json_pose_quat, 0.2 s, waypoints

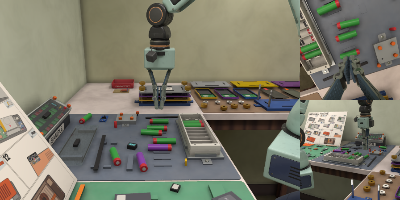R 459 112 898, 0 0 -100, 81 59 0, 3. Base. Camera -9 705 1146, 62 -72 -30, -76 -65 0
{"arm": {"position": [0.459, 0.112, 0.898], "rotation": [0.000, 0.453, 0.892, -0.001], "gripper": 0.003}, "base": [0.000, 0.000, 0.000]}

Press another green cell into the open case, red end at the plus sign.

{"arm": {"rotation": [0.001, 0.454, 0.891, -0.001], "gripper": 0.039}}
